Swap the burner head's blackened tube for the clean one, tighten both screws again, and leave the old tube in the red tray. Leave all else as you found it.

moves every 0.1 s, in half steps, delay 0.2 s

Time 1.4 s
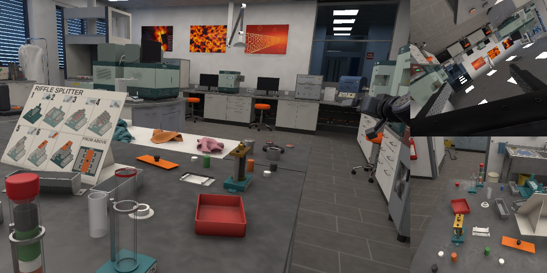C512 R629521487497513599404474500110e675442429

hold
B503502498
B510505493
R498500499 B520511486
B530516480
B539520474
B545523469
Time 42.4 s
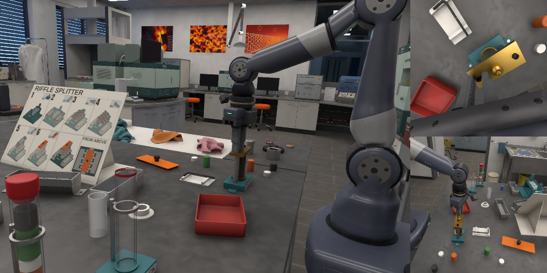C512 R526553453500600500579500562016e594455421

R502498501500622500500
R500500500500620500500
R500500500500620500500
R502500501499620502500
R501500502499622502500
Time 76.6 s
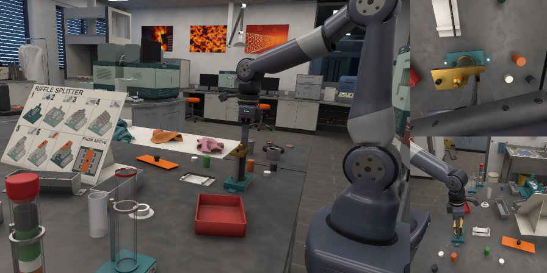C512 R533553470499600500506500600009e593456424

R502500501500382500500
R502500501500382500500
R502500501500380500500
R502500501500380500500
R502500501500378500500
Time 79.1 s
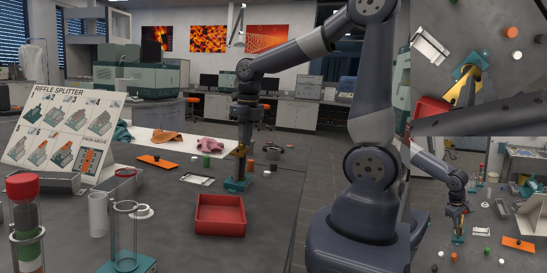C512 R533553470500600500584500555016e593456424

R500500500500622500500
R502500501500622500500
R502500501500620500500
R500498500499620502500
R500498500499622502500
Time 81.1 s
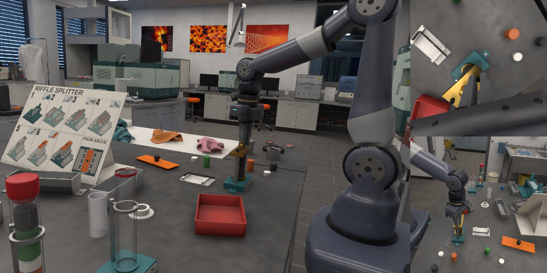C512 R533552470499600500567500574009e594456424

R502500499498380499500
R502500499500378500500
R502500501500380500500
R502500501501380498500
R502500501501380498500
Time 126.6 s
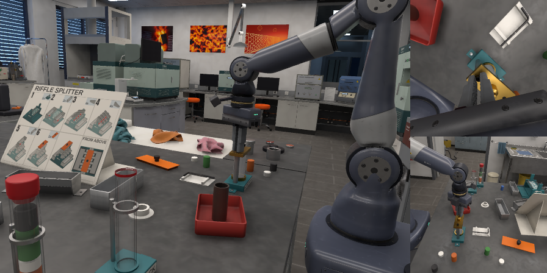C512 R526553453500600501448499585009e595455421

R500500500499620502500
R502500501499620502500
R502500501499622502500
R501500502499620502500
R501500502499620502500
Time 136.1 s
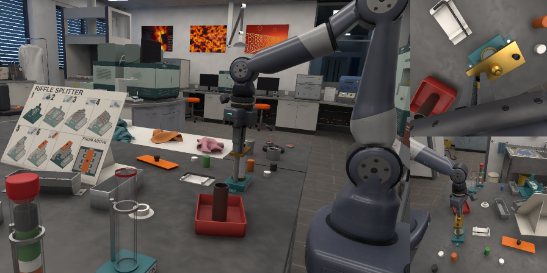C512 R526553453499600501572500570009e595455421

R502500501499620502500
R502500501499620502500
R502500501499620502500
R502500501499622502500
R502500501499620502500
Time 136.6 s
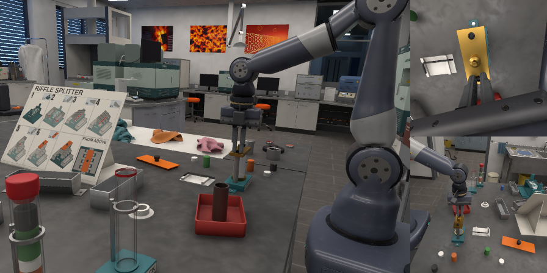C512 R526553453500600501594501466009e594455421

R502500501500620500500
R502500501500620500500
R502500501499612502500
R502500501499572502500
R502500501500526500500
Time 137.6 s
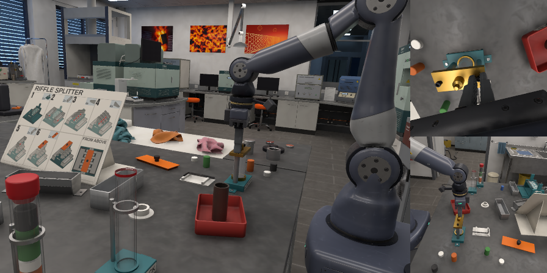C512 R526553453500600501478501402009e594455421

hold
R502498501500492500500
R500496500500452500500
R500490500500408500500
R500484500501388498500
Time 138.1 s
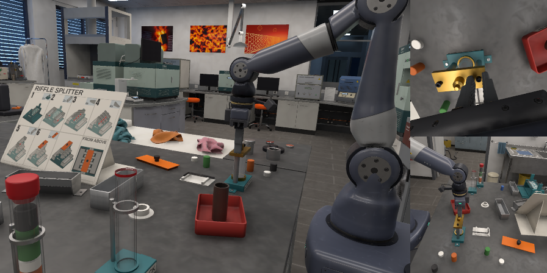C512 R526553453500600501481501402016e595455421

R502478501501384498500
R502474501501382498500
R501474502498382499500
R503480505499384498500
R505486512501386498500
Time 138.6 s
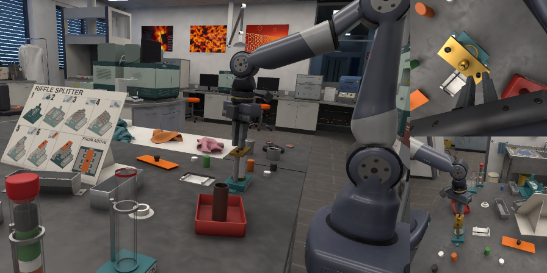C512 R526548453500600501578501437016e597455420

R509492519500384500500
R511496526500384500500
R514498531501382498500
R515500533501382498500
R515500535501384498500
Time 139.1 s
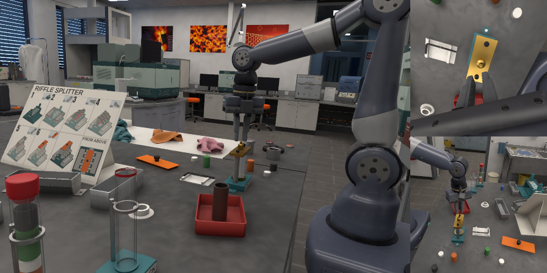C512 R528545457499600501596500528016e598455420

R515500535501384498500
R515500533501384498500
R514500531500384500500
R510500524500382500500
R508502517501382498500
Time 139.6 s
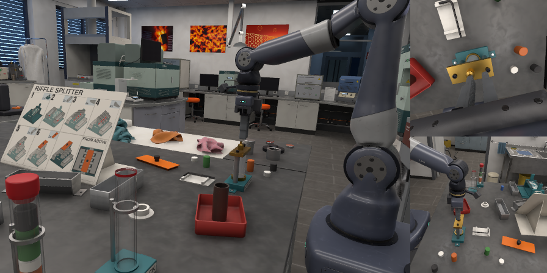C512 R531545466500600500520500598016e597455421

R504508507501384498500
R501516502501384498500
R502522501500382500500
R502522501500384500500
R500520500500386500500
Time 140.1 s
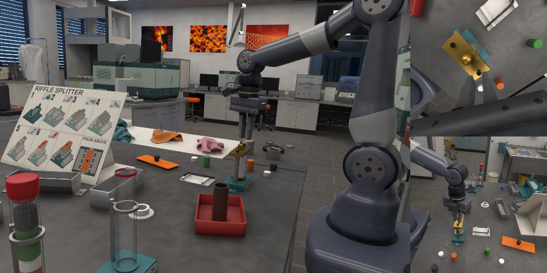C512 R533548470500600500416500554016e595455423

R500516500500384500500
R500508500502384501500
R502504501502392501485
R502500501501432498500
R502500501500474500500
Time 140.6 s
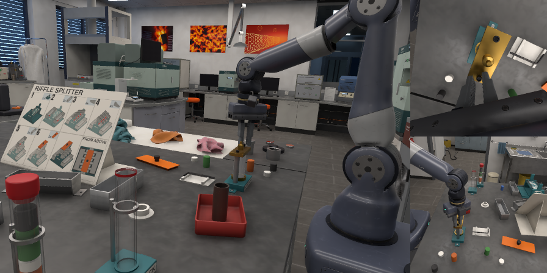C512 R533552470499600501412500453016e594456424

R502498501500496500500
hold
hold
R502500501500550500500
R502500501500600500500
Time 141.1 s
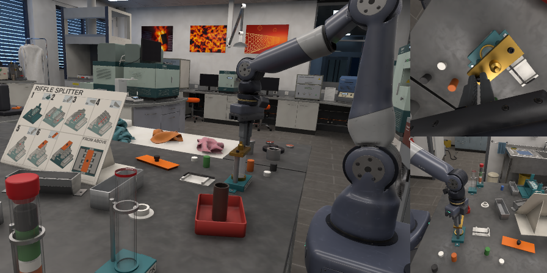C512 R533552470500600501423500436009e594456424

R502500501500618500500
R502500501499620502500
R502500501499620502500
R504500501500620500500
R504500501500622500500
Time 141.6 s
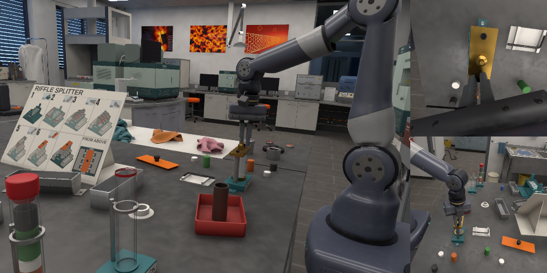C512 R533552469500600500401500511009e594456424

R504500501500622500500
R504500501500620500500
R504500501500620500500
R504500501499620502500
R504500499499620502500
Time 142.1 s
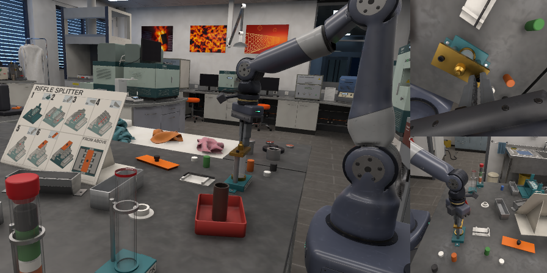C512 R532552470500600501467499594009e594456424

R504500499500620500500
R504500499498620499500
R504500499498620501500
R504500499499620502500
R504500499500622500500
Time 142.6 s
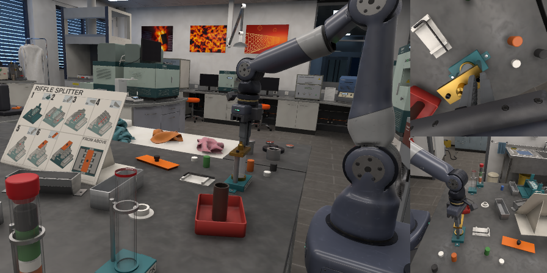C512 R533552470499600501577500563009e594456424

R502500499498622499500
R502500499498620501500
R502500499499620502500
R502500499500620500500
R502498499500620500500
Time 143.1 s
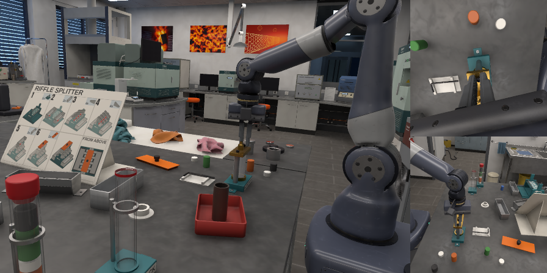C512 R533552470500600500595500467009e594456424

R502498499499620502500
R502500499499620502500
R502500501499620502500
R502500501500604500510
R502498501500522500500
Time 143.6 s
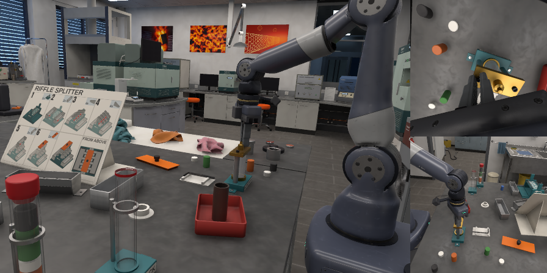C512 R533552470500600501501501400009e594456424

R500498500500432500505
R500500500500388500500
R500500500501380498500
R502500501501380498500
R502500501500380500500
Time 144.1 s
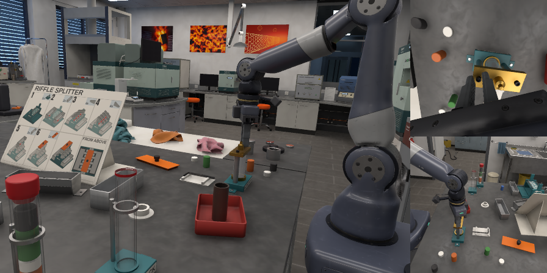C512 R533552470500600500527501404016e594456424

R502500501500380500500
R500498500501378498500
R500498500501378498500
R500500500501380498500
R502500501500380500500
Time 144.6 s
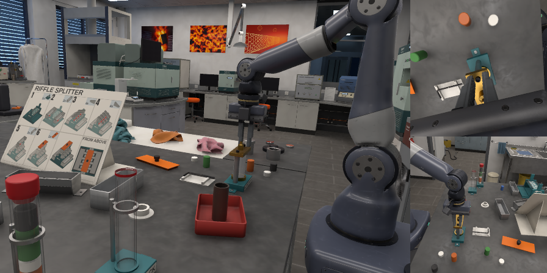C512 R533552470500600501599500483016e594456424

R502500501500380500500
R502500501501380498500
R500500500501380498500
R500498500501382498500
R502498501501380498500
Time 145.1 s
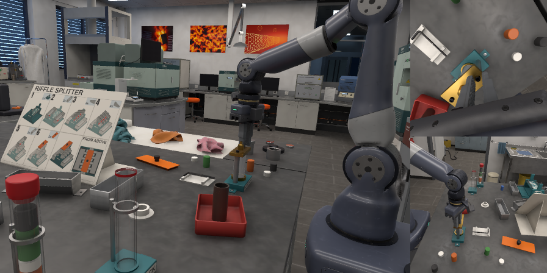C512 R533552470500600501567500574016e594456424

R502500501501380498500
R500500500501378498500
R500500500498378499500
R502500501498380499500
R502500501501380498500
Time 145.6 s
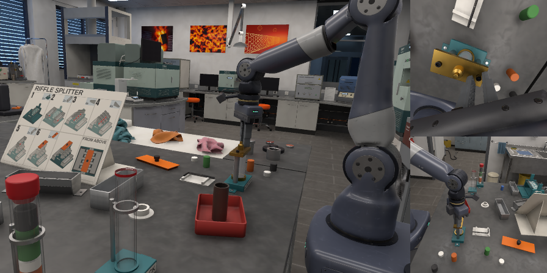C512 R533552470500600501462499593016e594456424

R500498500502380499500
R500498500500380500500
R502500501500380500500
R502500501500380500500
R500500500501396498484
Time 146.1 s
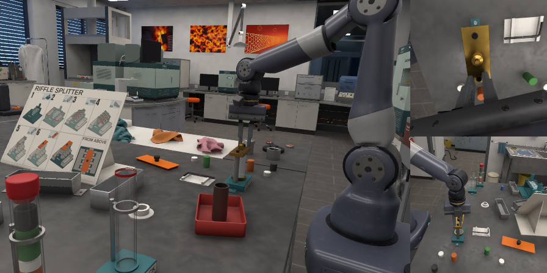C512 R533552470500600500400500495016e594456424

R500500500500480500500
R500500500500568500500
R502498501499612502500
R502498501499620502500
R502498501500620500500
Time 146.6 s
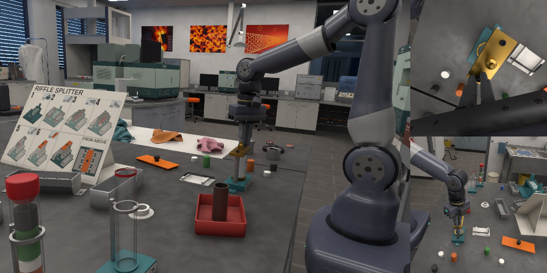C512 R533553470500600501403500478009e594456424

R504498501500620500500
R504498501500618500500
R504498501500620500500
R504498501500620500500
R504498501499622502500
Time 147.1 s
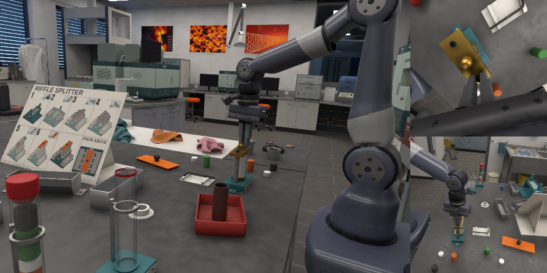C512 R533553470500600501429499570009e594456424

R504498501499620502500
R504498499500620500500
R504498499500620500500
R504498499500620500500
R504498499499620502500
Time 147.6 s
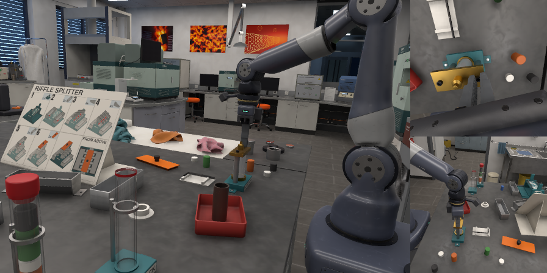C512 R533553470500600501543499590009e594456424

R502498499498618501500
R502498499498620501500
R502498499500620500500
R502498499500622500500
R502498499499622502500
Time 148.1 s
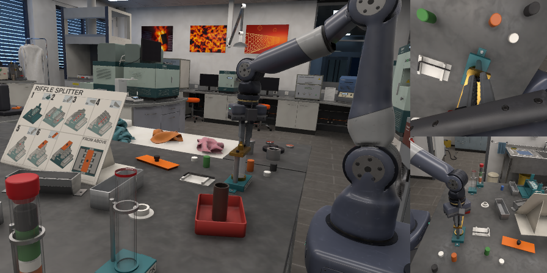C512 R533553470500600500599500512009e594456424

R502498499499620502500
R502498501499620502500
R502498501499620502500
R502498501499620502500
R502498501500620500500
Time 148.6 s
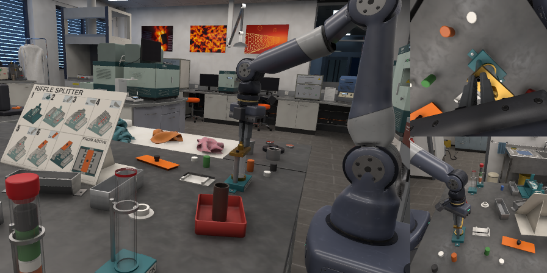C512 R533553470500600501544501410009e594456424

R502498501500614500500
R502498501500572500500
R502498501500526500500
hold
hold
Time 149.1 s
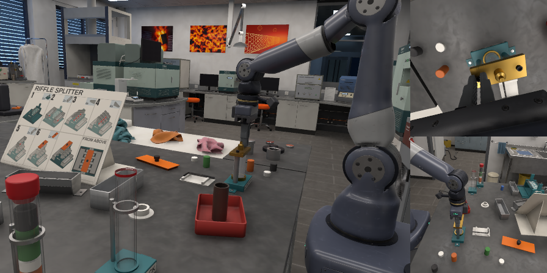C512 R533553470500600500461500408009e593456424

R502498501500450500510
R502498501500400500507
R502500501500380500500
R502500501501380498500
R500500500501380498500
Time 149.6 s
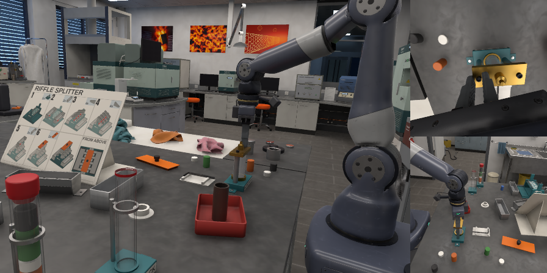C512 R533553470500600500505501400016e594456424

R501500498500380500500
R502500501500380500500
R502498501501380498500
R500498500501378498500
R500500500501380498500
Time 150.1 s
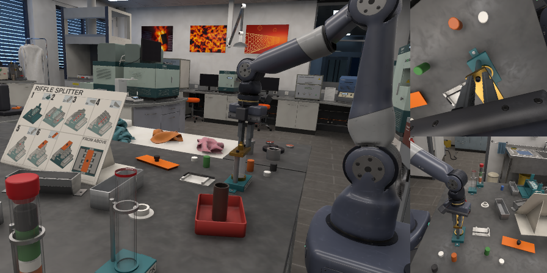C512 R533553470499600501587501450016e594456424

R502500501500380500500
R502500501498378499500
R502500501501378498500
R500500500501378498500
R500498500501380498500
